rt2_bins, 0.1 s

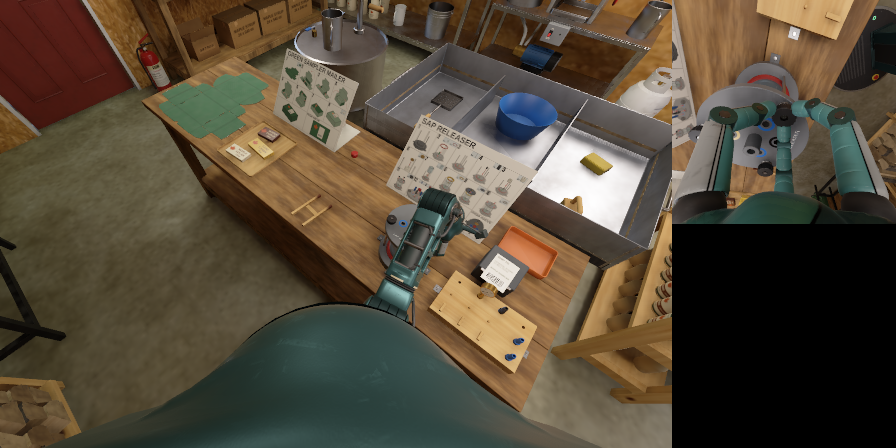R 487 -257 204, 0 0 -100, -57 82 0, 22, tips 0 -19 151, 16 10 151, -17 10 152. Base. Head 1 57. Camera 100 1 900, 54 1 -84, 3 -100 0

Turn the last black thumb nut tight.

0 128 128 128 128 128 90 242 128 126 129 130 129 129 126 129 130 128 128 128 128 128
